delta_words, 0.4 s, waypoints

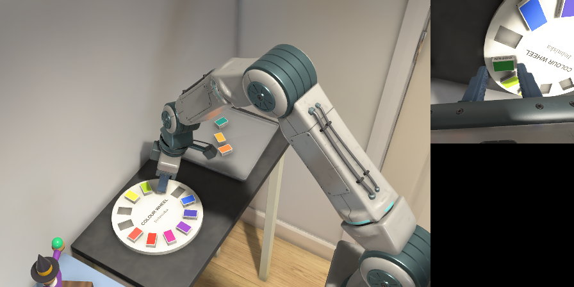R -128 1038 891, -24 97 3, -10 1 -100, 42. Base. Camera 1086, 0 72 70, 100 0 0

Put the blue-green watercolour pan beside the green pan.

R right 80 up 23 away 126 tipnear 3 cw 25 tipright 7 open 4 B500500500
